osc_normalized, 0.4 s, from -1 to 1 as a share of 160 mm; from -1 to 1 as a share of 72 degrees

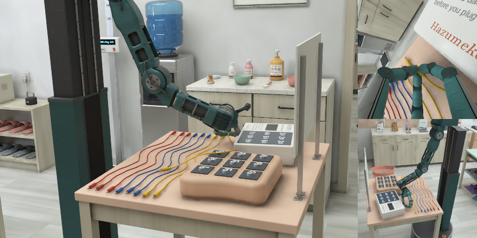R 378 270 44, -14 72 -68, 13 -67 -73, 6, tips 0 -8 148, 11 6 150, -11 6 150. Base. Camera 912 -1449 552, -39 89 -24, 92 39 -4

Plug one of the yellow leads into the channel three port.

[-0.043, -0.196, 0.219, -0.114, -0.038, 0.053, 1.00, 0.000, 0.018, -0.006, -0.028, -0.012, -0.016, 0.027, -0.015, -0.015, 0.000, 0.000, 0.000]
